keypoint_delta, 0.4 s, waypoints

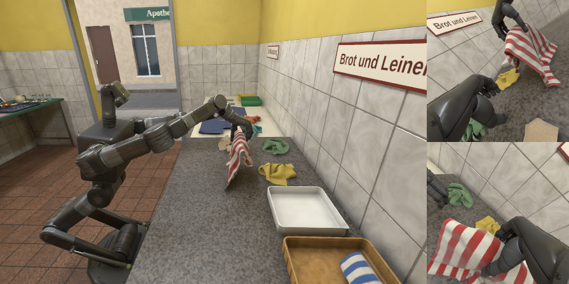R 138 406 950, 13 99 1, 99 -14 9, 56, tips 18 -11 123, 21 61 126, 4 58 127, -12 56 121, -28 53 109. L 161 497 1169, 24 90 -37, -50 44 75, 49, tips 15 -15 124, 21 -79 125, 4 -79 126, -12 -80 121, -28 -82 109. Base. Camera 604, -1 41 91, 100 3 0

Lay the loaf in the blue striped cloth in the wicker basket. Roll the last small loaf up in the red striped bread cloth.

R501494501514498501484502499t497521503i499488496m501492497r500499500l501499500 L500500500498502503502498497t500500500i500500500m500500500r500500500l500500500 B500500500
